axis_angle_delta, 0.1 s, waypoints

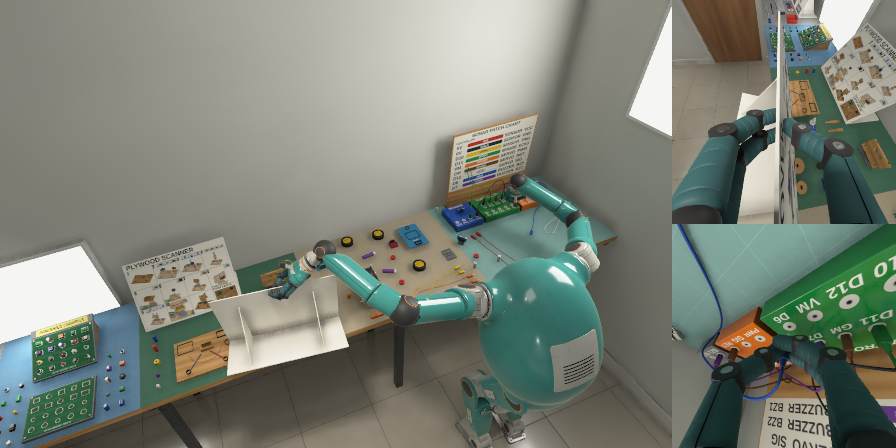R 648 -430 901, 37 -38 -84, 57 81 -12, 0, tips 0 -7 145, 12 -4 141, -12 11 146. L 287 849 1217, 15 77 -62, 98 -18 2, 0, tips 0 5 145, 12 -11 145, -12 -7 145. Base. Camera -685 892 2305, 72 -21 -66, -35 -93 -8

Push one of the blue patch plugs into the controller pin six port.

right position: 0.1 0.3 -0.6; rotation: -0.21 0.98 0.01 3.8; thumb: 0.0 2.4 -1.4; index: 0.0 -1.3 -0.9; middle: 0.0 -3.4 -2.2
left position: -0.1 0.0 0.0; thumb: 0.0 -2.6 -1.7; index: 0.0 2.2 -1.1; middle: 0.0 2.7 -1.7
base: 0.0 0.0 0.0
